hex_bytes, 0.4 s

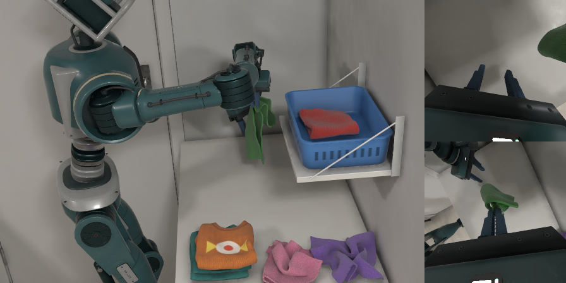R 72 768 1640, 11 91 39, 97 -3 -22, 4. L 66 974 1827, 32 91 -26, -62 -1 -79, 44. Base. Camera 1845, -4 48 88, 100 8 0

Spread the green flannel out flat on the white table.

60374283495F7954FAF7580B8507D77B88648A0991800800800
